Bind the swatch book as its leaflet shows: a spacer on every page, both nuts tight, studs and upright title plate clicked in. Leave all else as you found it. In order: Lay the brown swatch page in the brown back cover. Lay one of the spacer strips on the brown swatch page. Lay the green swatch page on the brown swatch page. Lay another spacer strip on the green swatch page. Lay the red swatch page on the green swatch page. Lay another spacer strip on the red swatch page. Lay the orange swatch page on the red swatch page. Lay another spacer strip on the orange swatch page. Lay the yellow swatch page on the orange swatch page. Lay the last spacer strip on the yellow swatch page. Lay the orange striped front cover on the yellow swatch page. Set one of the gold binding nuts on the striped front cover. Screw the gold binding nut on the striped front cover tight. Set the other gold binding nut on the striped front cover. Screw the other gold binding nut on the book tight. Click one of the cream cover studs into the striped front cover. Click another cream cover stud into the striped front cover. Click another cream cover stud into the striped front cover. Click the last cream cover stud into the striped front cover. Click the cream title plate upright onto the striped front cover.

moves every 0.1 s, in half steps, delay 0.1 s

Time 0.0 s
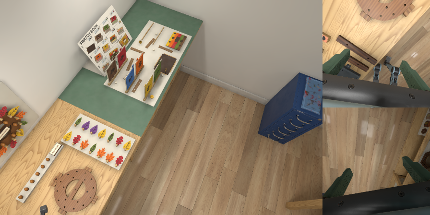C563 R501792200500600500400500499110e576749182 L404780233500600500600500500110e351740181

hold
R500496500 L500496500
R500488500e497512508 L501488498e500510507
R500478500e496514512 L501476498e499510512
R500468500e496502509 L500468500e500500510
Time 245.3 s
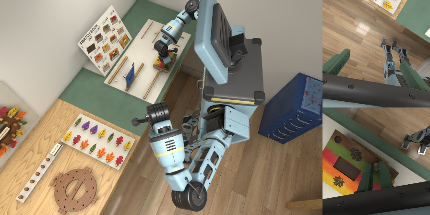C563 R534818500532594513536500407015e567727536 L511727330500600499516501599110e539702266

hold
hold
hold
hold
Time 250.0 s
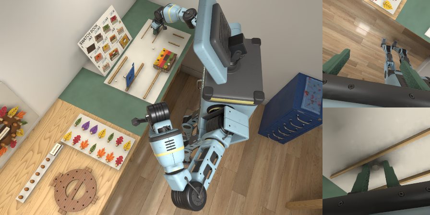C563 R508827588487599511437501422024e565741533 L511727330500600499516501599110e539702265

hold
hold
hold
R499476494500496500500e517468518
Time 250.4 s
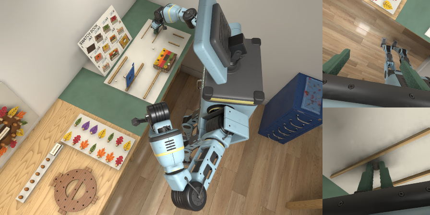C563 R508827588487599511437501422015e565741533 L511727330500600499516501599110e539702265

R500454483500490500500e539444532
R502456454498474499500
R505472424498460496500
R504484402498448496500
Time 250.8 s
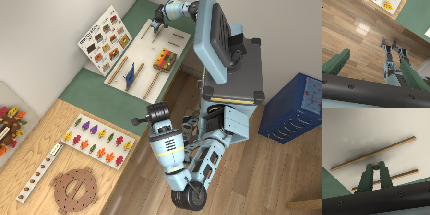C563 R508819579486599509452501412015e575730539 L511727330500600499516501599110e539702265

R503486390496440495500
R503486380496434495500
R503486377497434498500e524482508
R504488375497434498500
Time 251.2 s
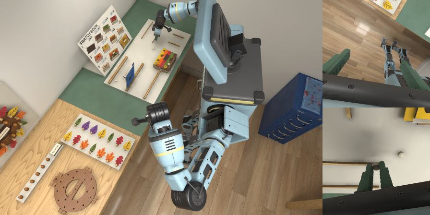C563 R509816558487599503490501400015e582726542 L511727330500600499516501599110e539702265

R504488375496434499500
R504488375496432499500
R504488378496432502500
R505488381496434502500
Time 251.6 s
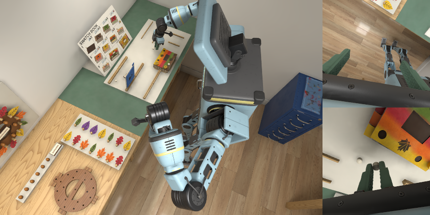C563 R510814531488599495539500408015e585724543 L511727330500600499516501599110e539702265

R505488384496438505500e482496497
R504494402496448505500
R501506433498462503500
R502512461497478500500
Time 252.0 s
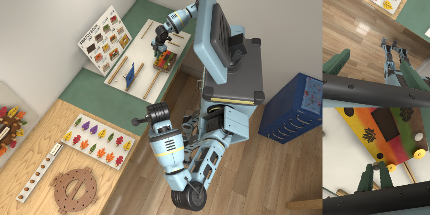C563 R511812509489599488574500433015e582724542 L511727330500600499516501599110e539702266

R501508486
hold
hold
R500500500
R505504506
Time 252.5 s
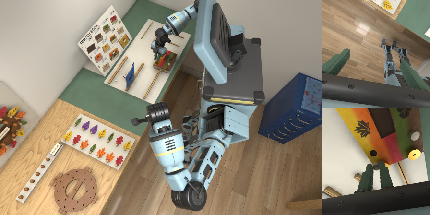C563 R511813505489598486578500437015e580725541 L511727330500600499516501599110e539702265

R516508519
R521512526502500501500
R516516519
R506514509
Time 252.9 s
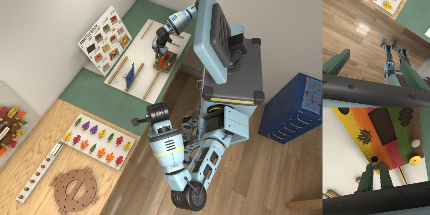C563 R514815509489598487578500437015e583725542 L511727330500600499516501599110e539702265

R497510500
R497510498
R500510500
R500510500
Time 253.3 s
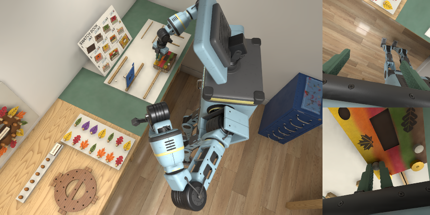C563 R514818510489599487578500437015e583726542 L511727330500600499516501599110e539702265

R500512500
hold
R500510500
hold
hold
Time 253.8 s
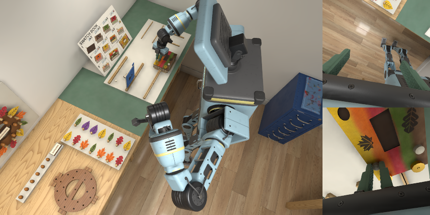C563 R514818510489598487578501437015e583726542 L511727330500600499516501599110e539702265

R500504500
R500498500
R500496500
hold
hold
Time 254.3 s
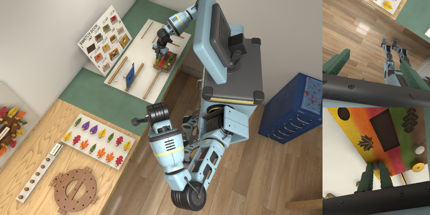C563 R514818510489599487578500437015e583726542 L511727330500600499516501599110e539702265

hold
R500500500
hold
R500500500
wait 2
R500500500500500500510
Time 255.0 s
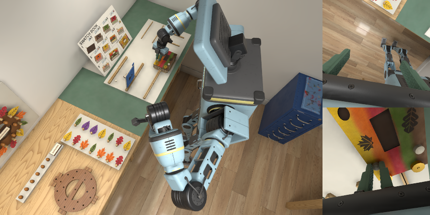C563 R514818510489598487578500437015e583726542 L511727330500600499516501599110e539702265

L500500500
hold
hold
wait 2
R496482515500508500506
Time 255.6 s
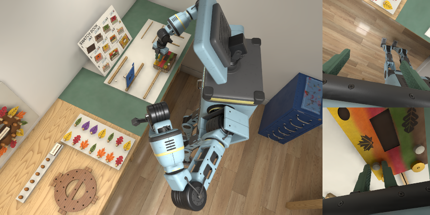C563 R514818510489598487578501437025e583726542 L511727330500600499516501599110e539702265

R489468537500516500500
R480482573500530500500
R473506605500542497500
R470514620500548497500e487500498
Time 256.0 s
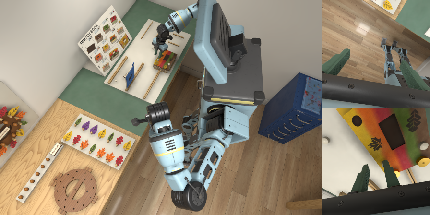C563 R512814518487598488570501428031e585724543 L511727330500600499516501599110e539702265

R470514615500548500500e481500496
R474510594502540501500
R482508567502528501500
R492506534500514500500
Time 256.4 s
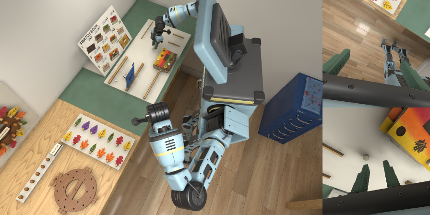C563 R505816541485599492542499409031e582725542 L511727330500600499516501599110e539702265

hold
hold
R500500500502500501500
hold
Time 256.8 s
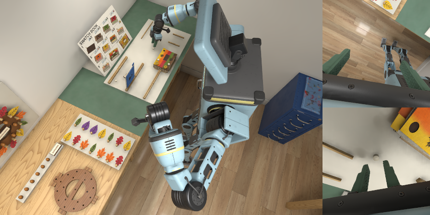C563 R504817546484599493536499407031e580726541 L511727330500600499516501599110e539702265

R500500500
R500502500
R498518499
R497534498
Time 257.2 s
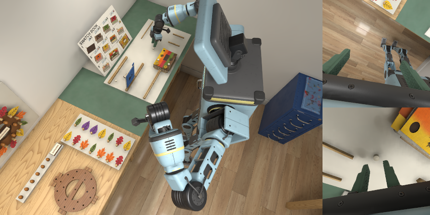C563 R504818546484598494536500407031e581726541 L511727330500600499516501599110e539702265

R497540498
R497534498
R498524499
R500518500
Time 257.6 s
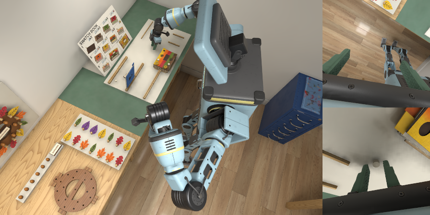C563 R504825545484598494536500407031e577729540 L511727330500600499516501599110e539702266

hold
R500504500
hold
hold
R500500500500500500469
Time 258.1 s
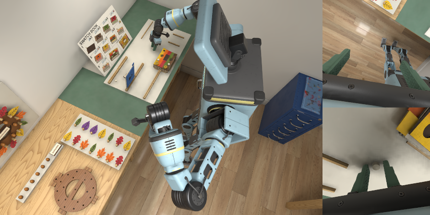C563 R504827545484598494536500407031e576730540 L511727330500600499516501599110e539702265

hold
hold
hold
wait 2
R505472496
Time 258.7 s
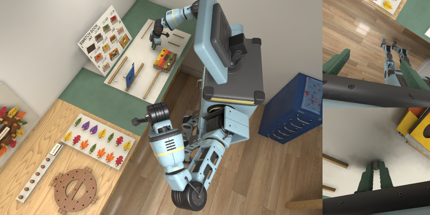C563 R504827545484598494536500407015e576730540 L511727330500600499516501599110e539702265

R516446489500498500500
R545438471500492500500
R576448449498484499500
R593460437498478499500
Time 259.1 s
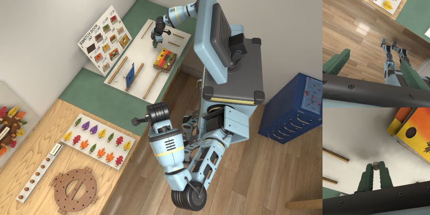C563 R508818542484598494538500408015e584726542 L511727330500600499516501599110e539702265

R600470430498476499500
R602480432500478500500
R597490438498480499500
R576504452498486499500
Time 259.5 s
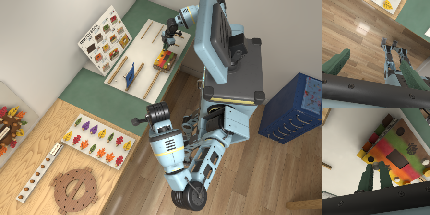C563 R529811529485598492553501415015e605721544 L511727330500600499516501599110e539702265

R549514469498492499500
R524514485498496499500
hold
hold
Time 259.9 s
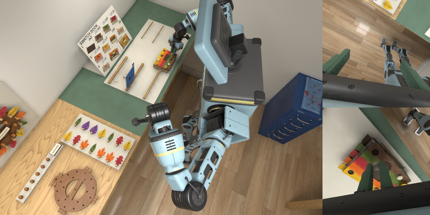C563 R541813521486598490559500419015e613720543 L511727330500600499516501599110e539702265

R500500500
R502500501
R515506506
R528514513502500501500e527502498
R526516512
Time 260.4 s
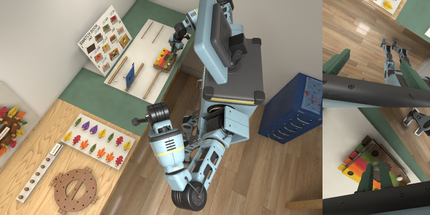C563 R542814522486599489559499419015e614720543 L511727330500600499516501599110e539702265

R514514508
R502508504
R498512499
R497512498
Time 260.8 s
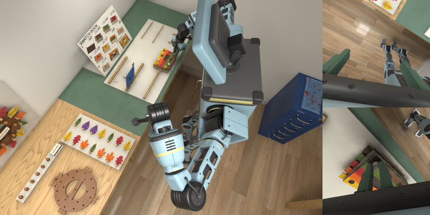C563 R545817524486598490559500419015e616720543 L511727330500600499516501599110e538703266

R500510500
R502508501
R502510501
hold
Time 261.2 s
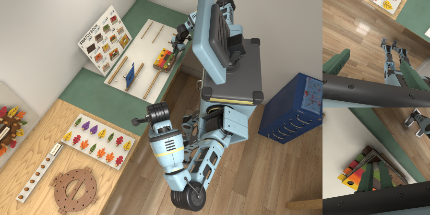C563 R545818523485598490559501419015e615720543 L511727330500600499516501599110e538702266

hold
R503504500
R503500500
hold
hold
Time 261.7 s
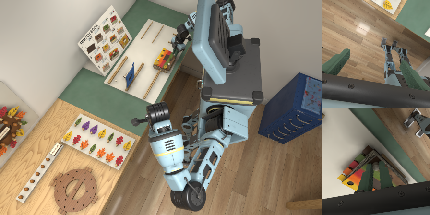C563 R545818523485598490559501419015e615720543 L511727330500600499516501599110e538703266

hold
R502500501500500500510
hold
hold
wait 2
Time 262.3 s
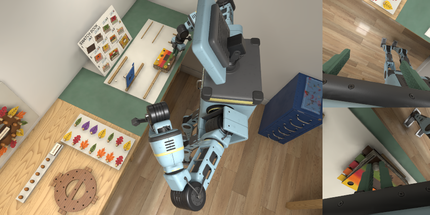C563 R545818523485598490559501419015e615720543 L511727330500600499516501599110e538703266

hold
hold
hold
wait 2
R500474500
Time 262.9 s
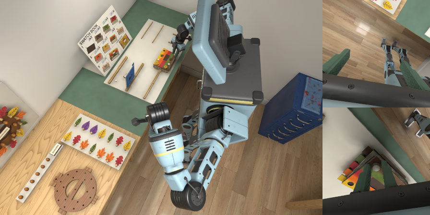C563 R545818524485598490559501419025e616720543 L511727330500600499516501599110e538703266

R500448500
R500440500
R501450498
R500470500
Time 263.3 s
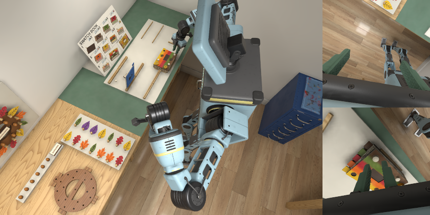C563 R545808524485598490559501419025e620719542 L511727330500600499516501599110e538702266

R500490500
hold
hold
B500500501
B500501508
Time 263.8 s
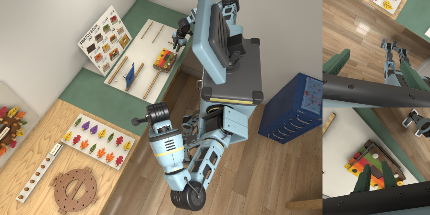C563 R545806523485598490559501419025e622718541 L511727330500600499516501599110e538703266

B499502522
R498500499 B499503538
B498504552
B498505562
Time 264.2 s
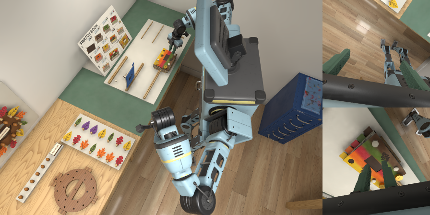C563 R536806518486598489565501424025e614718542 L517727323500600499508501600110e547703262

B498506569
B498506571
B497506570
B497505565
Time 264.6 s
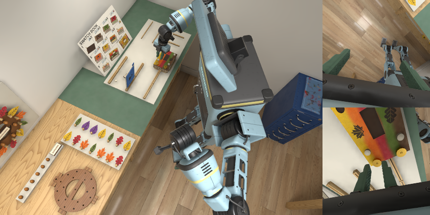C563 R513806502489598486579500439025e585718541 L534727306500600499487501599110e575703253

B498504555
B499503544
B499502530
B500501514
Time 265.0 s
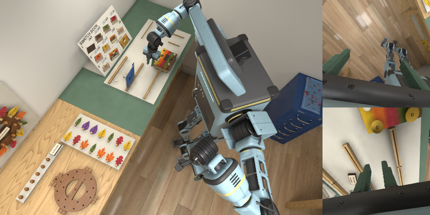C563 R498806486491598485588500452025e562718536 L550727296500600499472501596110e601703250

hold
hold
hold
hold
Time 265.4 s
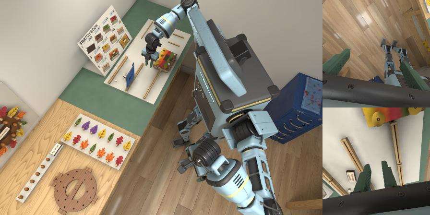C563 R497806485491598485588501453025e558718535 L551727296500600499471501596110e604703250

hold
R484502505499520494506
R465504513498540489500
R444506521499560484500
R432506524500574480500
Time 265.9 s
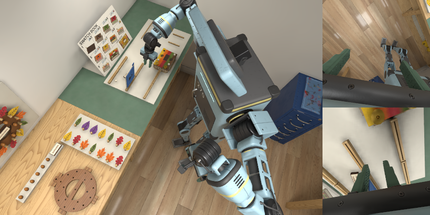C563 R494806486493599485581497441031e555719534 L551727296500600499471501596110e604703250

R426508525501582478500
R425508526501584478500
R427508527503586480500
R427508527506586479500
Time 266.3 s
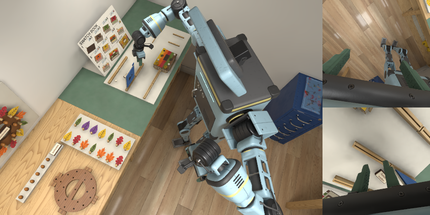C563 R478808491501599487533487407031e541721530 L551727296500600499471501596110e604703250

R424508528508586479500
R422508524510584480500e426512452
R419508501510580483500e416512439
R415510473509570484500e412516424
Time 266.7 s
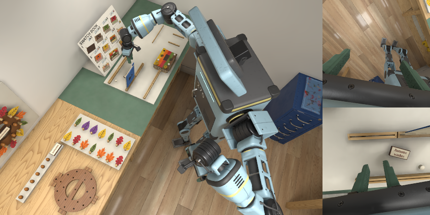C563 R462809497510599488469492405031e526725521 L551727296500600499471501596110e604702250

R423514437507546490500
R434514408505520496500
R444514395503506500500
R452516398
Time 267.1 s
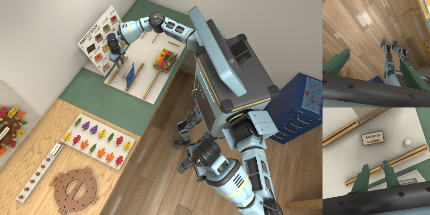C563 R446812485514598489437500422031e509729504 L551727296500600499471501596110e604702250

R464524418
R478530446
R489522474
hold
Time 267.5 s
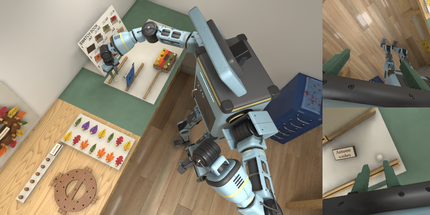C563 R438817466514598489437501422031e500735488 L551727296500600499471501596110e604702250

R502500501
hold
hold
R502518497
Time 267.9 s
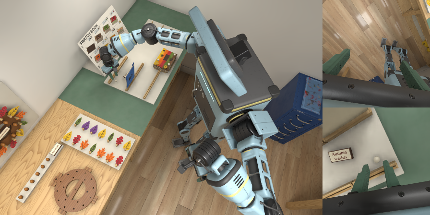C563 R438817466514598489437500422031e500735488 L551727296500600499471501596110e604702250

R505536494
R508540493
R504530498
R501524498
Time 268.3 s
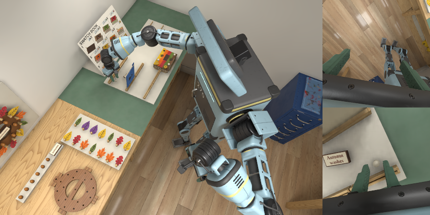C563 R439824465514598489437500422031e500739486 L551727296500600499471501596110e604702250

R501520498
hold
R500504500
hold
